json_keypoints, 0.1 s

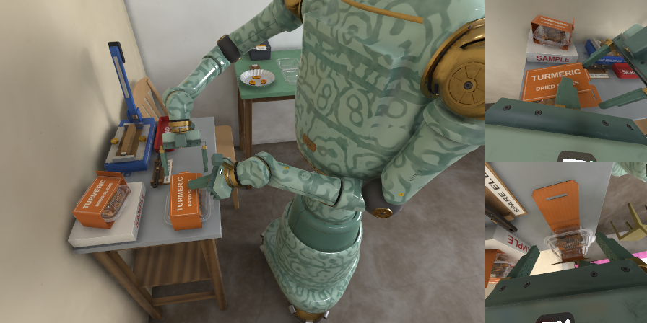R 468 -162 864, 15 56 -82, -97 26 -1, 110. L 464 -76 886, 79 -46 -42, -50 -86 0, 0. Base. Camera 501 427 1454, -25 -66 -71, -93 37 -2
{"right": {"points": [449.6, -228.7, 961.6, 530.7, -178.8, 863.9, 405.1, -145.3, 863.2]}, "left": {"points": [369.7, -21.0, 935.8, 459.1, -84.5, 886.0, 469.1, -67.2, 886.0]}, "base": [0.0, 0.0, 0.000]}

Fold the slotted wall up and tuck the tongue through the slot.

{"right": {"points": [452.1, -220.6, 957.3, 525.0, -194.9, 845.6, 402.2, -162.3, 845.3]}, "left": {"points": [369.1, -22.2, 928.6, 458.0, -86.2, 878.5, 468.8, -67.8, 878.6]}, "base": [0.0, -0.1, 0.000]}
